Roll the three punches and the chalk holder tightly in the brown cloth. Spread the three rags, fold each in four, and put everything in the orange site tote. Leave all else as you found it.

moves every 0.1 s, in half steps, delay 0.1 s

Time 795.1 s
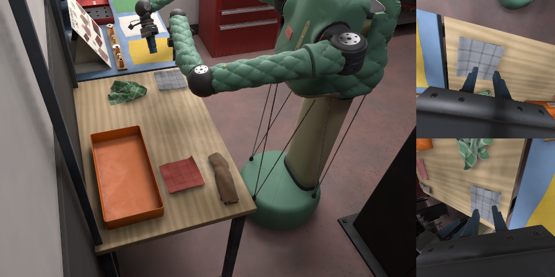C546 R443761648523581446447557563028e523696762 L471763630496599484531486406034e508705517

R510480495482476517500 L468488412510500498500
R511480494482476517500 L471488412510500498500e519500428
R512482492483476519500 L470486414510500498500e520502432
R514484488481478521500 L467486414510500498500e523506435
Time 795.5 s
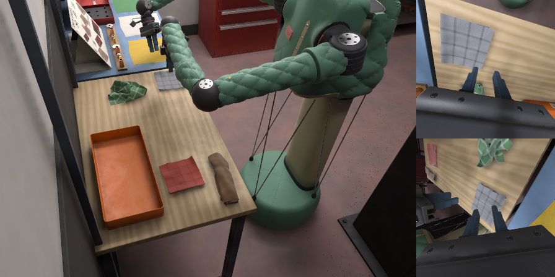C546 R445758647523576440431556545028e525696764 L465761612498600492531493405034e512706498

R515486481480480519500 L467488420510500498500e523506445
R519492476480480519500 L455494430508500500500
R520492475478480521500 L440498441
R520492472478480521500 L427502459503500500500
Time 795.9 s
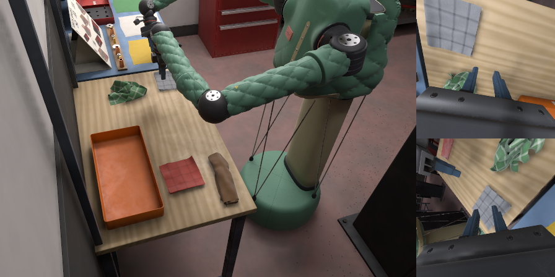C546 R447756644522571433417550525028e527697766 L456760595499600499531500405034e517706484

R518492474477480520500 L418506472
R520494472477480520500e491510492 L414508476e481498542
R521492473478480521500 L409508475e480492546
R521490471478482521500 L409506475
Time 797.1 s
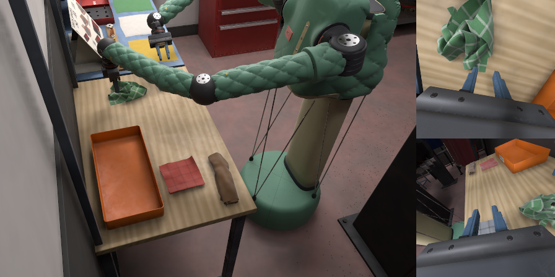C546 R460754623527543414404507474028e527705764 L404772584505600502534500406034e509707513

R513496479492496506500 L481516507
R508494488495498503500 L494504500
L501500501501500501500
L504496498
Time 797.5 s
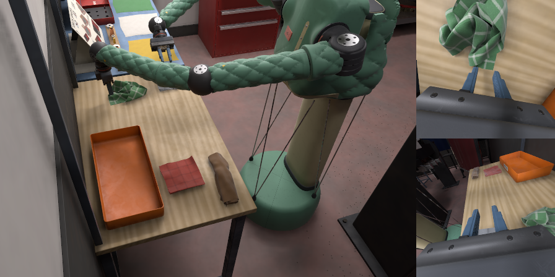C546 R462754618528537411405500470028e526708763 L398777586506600502535500406034e507708525

R503498500
hold
hold
hold
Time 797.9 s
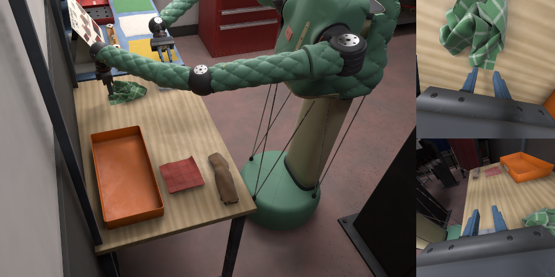C546 R462754618528537411405500470028e526708763 L398777586506600503535500406034e507708525

hold
L504496498500502500482
L505498497500508500500
L505504497501516501500
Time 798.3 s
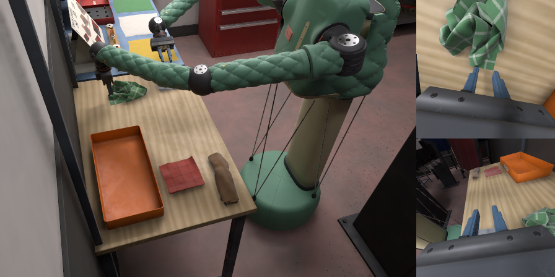C546 R462754618528537411405500470028e526708763 L397777586506600502534500406020e507708525

L505508494503524503500
L505510494503530503500
L505510494504534504500
L507510495504536504500
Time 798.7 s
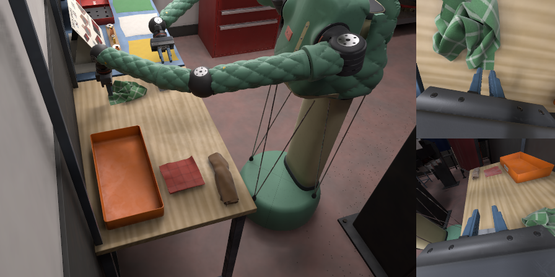C546 R462754618528537411405500470028e526708763 L398779585505600503517502401016e507709524

L507510493503536503500
L507512495504536501500
L507512495504534501500
L508512494504534504500e497510524
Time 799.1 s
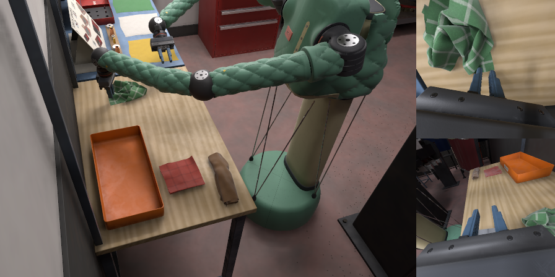C546 R462754618528537411405500470028e526708763 L398782584505600505490505401016e508711522

L507510493504536504500e498504523
L505510491504536504500
L507512495503534503500
L505512497503528503500
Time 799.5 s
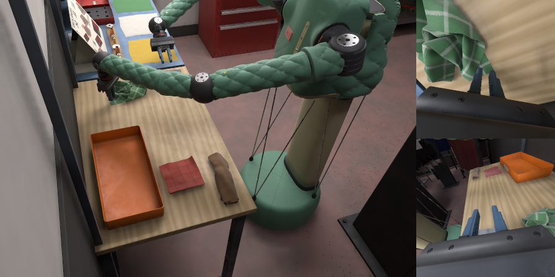C546 R462754618528537411405500470028e526708763 L399786583504600507465508407016e509712519

L506514500503520503500
L507514501501512501500
L507514501
L506510503
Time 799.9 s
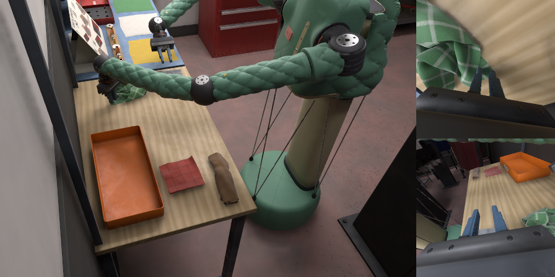C546 R462754618528537411405500470028e526708763 L400789583504600507453508412016e509715519

hold
L506498500
L504496498
hold
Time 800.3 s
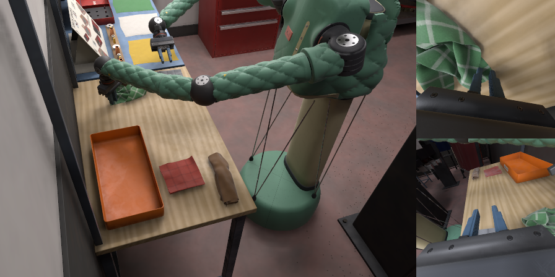C546 R462754618528537411405500470028e526708763 L400791584504600507453508412016e509716520

hold
L504496498500500500513
L504496501
L507498504
L507498507
L509498505
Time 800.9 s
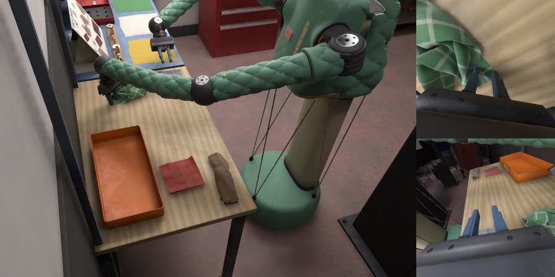C546 R462754618528537411405500470028e526708763 L400791584504600507453508412029e509716520

hold
hold
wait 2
L504498501501500499513
L504496504
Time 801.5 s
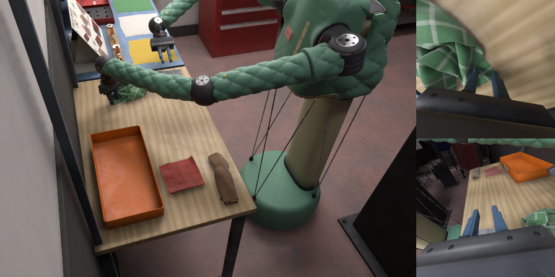C546 R462754618528537411405500470028e526708763 L401791585504600507453508412029e509716520

L507496507
L507498504
L507498504
hold
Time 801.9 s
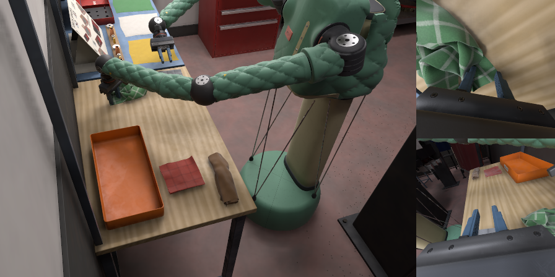C546 R462754618528537411405500470028e526708763 L401791586504600507453509412042e509716520

hold
hold
L504498498499500501500
hold
L504498498497500503500
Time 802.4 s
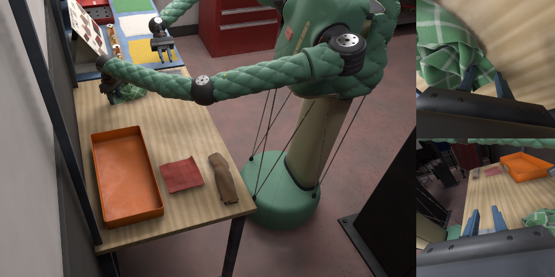C546 R462754618528537411405500470028e526708763 L401791587504600507453508412042e509716520

L503498500495500503500
L503498500493502505500
L503498500493502505500
L504498498493500505500
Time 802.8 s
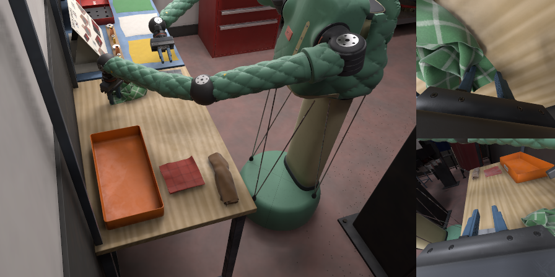C546 R462754618528537411405500470028e526708763 L401791587502600503453504412042e509716520

L504498498
hold
hold
hold
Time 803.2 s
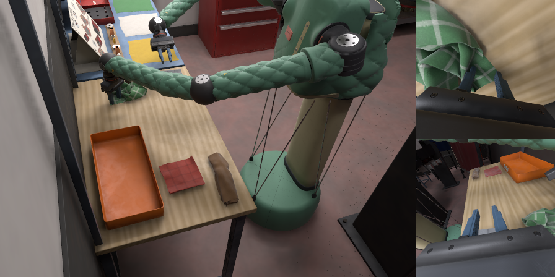C546 R462754618528537411405500470028e526708763 L401791587500600500453500412042e509715520

hold
L504500498
L504502498
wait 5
L504500498500500500490
L504500498500500500490
L504502498499500501490
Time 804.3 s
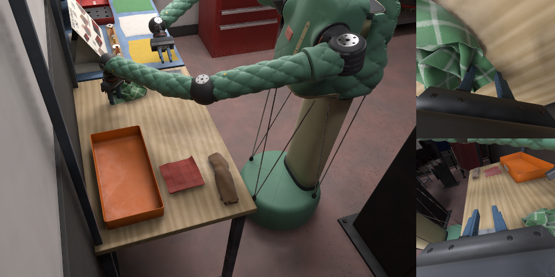C546 R462754618528537411405500470028e526708763 L401791587500600501453501412042e509715520

hold
L504500498500500500494
hold
hold
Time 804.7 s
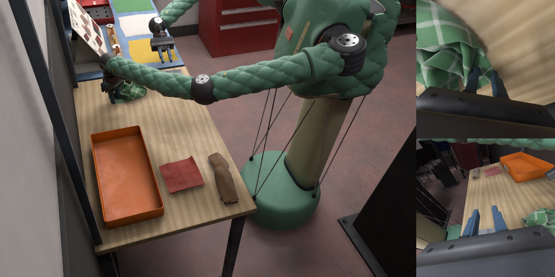C546 R462754618528537411405500470028e526708763 L401791587500600501453501412026e509715520

L504502498
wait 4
L503502497499500501490
L503500497499500501490
L504500498500500500490
L504500498500500500495
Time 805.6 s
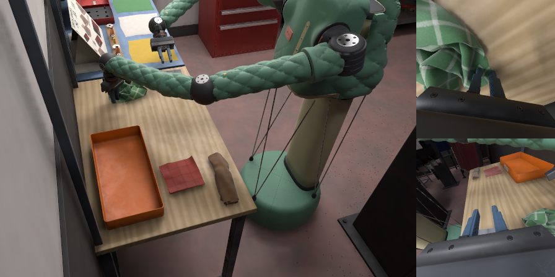C546 R462754618528537411405500470028e526708763 L401791587500600500453500412017e509715520

L503502500
hold
L506500500
hold
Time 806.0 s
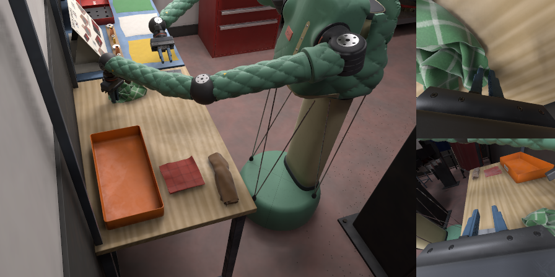C546 R462754618528537411405500470028e526708763 L401791587500600500453500412013e509715521

hold
L504502498
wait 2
L503502500500500500494
L503502500500500500494
L504500498501500501494
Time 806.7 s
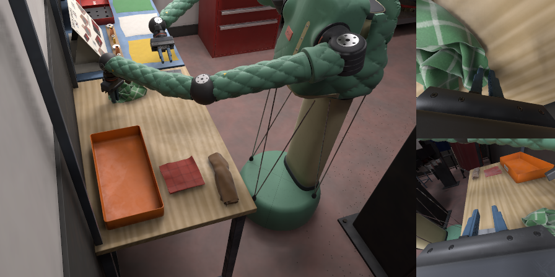C546 R462754618528537411405500470028e526708763 L401791587500600500453500412013e509715521

L504500498501500501495
L504502498
hold
hold
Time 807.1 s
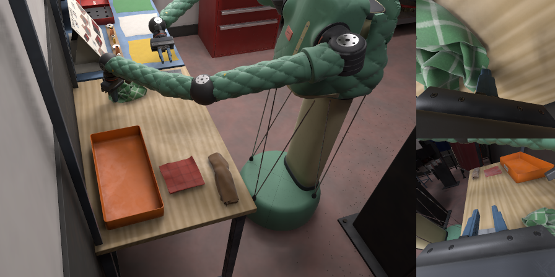C546 R462754618528537411405500470028e526708763 L401791587499600500453500412000e509716520

L504500498
hold
L504502498
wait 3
L503500497
L501498493
L499498489
L498498485
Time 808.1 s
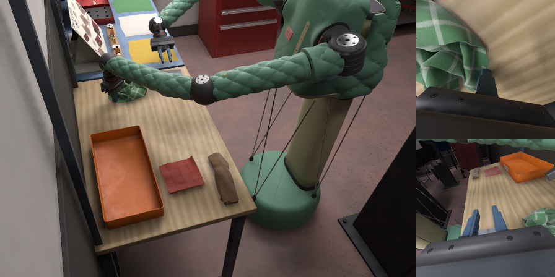C546 R462754618528537411405500470028e526708763 L401791586499600500453500412000e509716520

L496498483
L496500483
L496498483
L496498483
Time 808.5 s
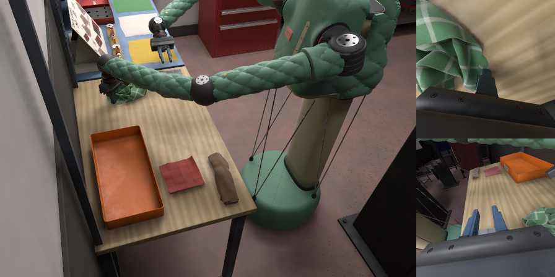C546 R462754618528537411405500470028e526708763 L400791583499600500453500412000e509716520

L496498483
L498498485
L496498483
L496498483
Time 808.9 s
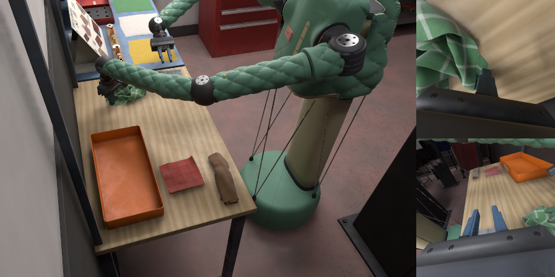C546 R462754618528537411405500470028e526708763 L398791580499600500453500412000e509715519

L496498483
L496498483
L496498483
L496498483
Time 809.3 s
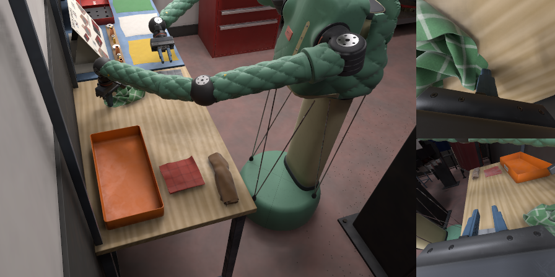C546 R462754618528537411405500470028e526708763 L397791577499600500453500412000e509715519

L496498483500500500500
L498498487
L500498492
hold
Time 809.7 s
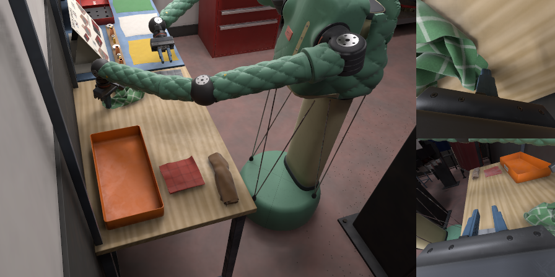C546 R462754618528537411405500470028e526708763 L395791575500600500453500412000e509715519

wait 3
L504496498
hold
L504492498
L504488498
L504484498
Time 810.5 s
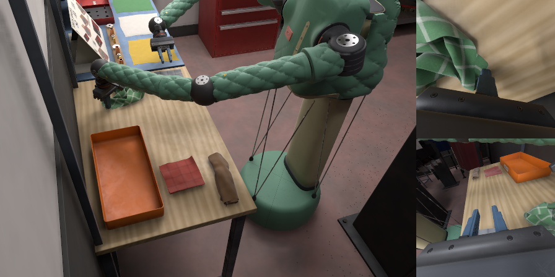C546 R462754618528537411405500470028e526708763 L395791574500600500453500412000e509715519

L504484498
hold
L504492498
hold
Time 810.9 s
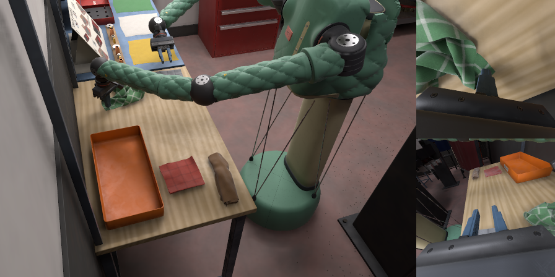C546 R462754618528537411405500470028e526708763 L395789574500600500453500412000e509714518

hold
hold
L504494501500500500540
L504490501499500501540
L506484505499500501539
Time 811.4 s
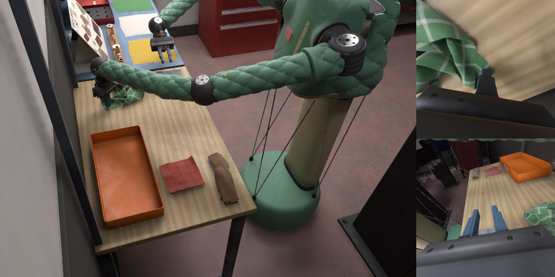C546 R462754618528537411405500470028e526708763 L395789574500600500453500412003e509714518

L507478507
L508472510
L509472508
L510472509
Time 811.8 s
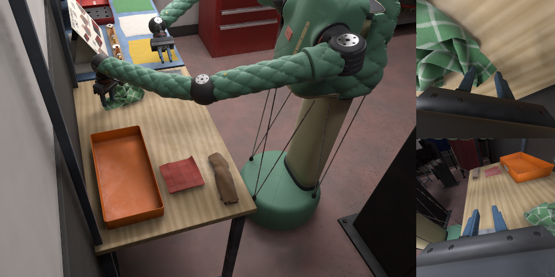C546 R462754618528537411405500470028e526708763 L396785576499600500453499412042e509713517

L509476508
L507482507
L506488505
hold
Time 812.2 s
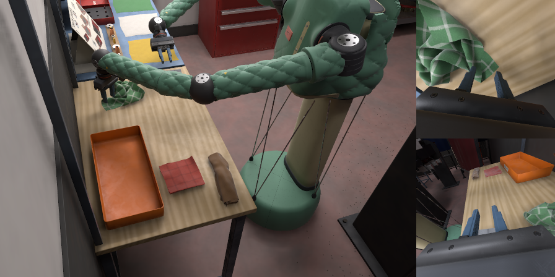C546 R462754618528537411405500470028e526708763 L397781578499600499453499412042e509711516

hold
hold
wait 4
L503498497501500501476
L503500497503496500500
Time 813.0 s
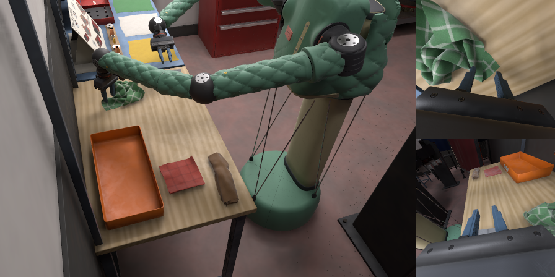C546 R462754618528537411405500470028e526708763 L397780578499600500453499412042e509711516

L503506494504492498500
L500510494504488498500
L500516492505484497500
L500516492505484497500
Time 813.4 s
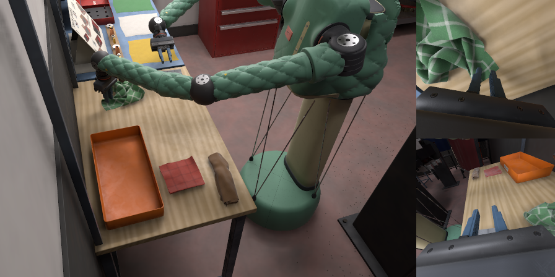C546 R462754618528537411405500470028e526708763 L396783577500600502459502409018e509712516

L501516490505484497500
L501512490504486498500
L501508493504490498500
L501502496503494500500
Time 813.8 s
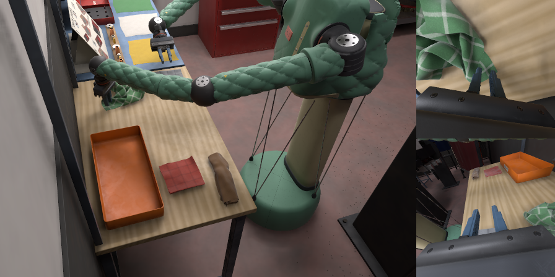C546 R462754618528537411405500470028e526708763 L396787576502600506469506405018e509715517

hold
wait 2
L504498498
L504500498
L504506498
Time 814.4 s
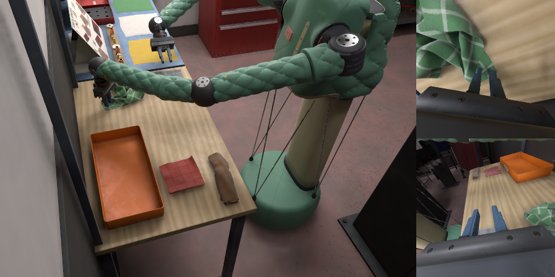C546 R462754618528537411405500470028e526708763 L395787575502600507470507405018e510716518

L504508501
L504510501
L504508501
L504506501
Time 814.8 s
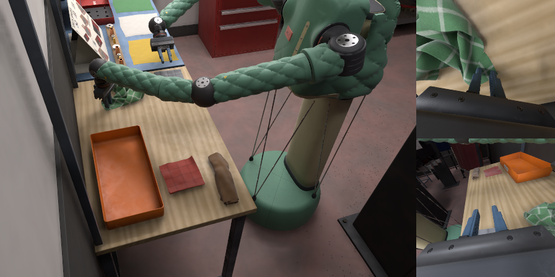C546 R462754618528537411405500470028e526708763 L395789576502600507470507405018e510717519

L504502501
hold
hold
L506496500500500500513
L506496503
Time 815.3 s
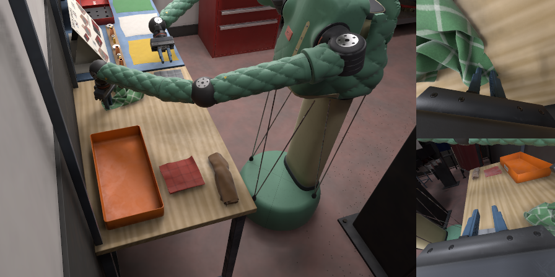C546 R462754618528537411405500470028e526708763 L395791576502600507470507405018e510717519

L506496505
L506496505
L506498505
hold
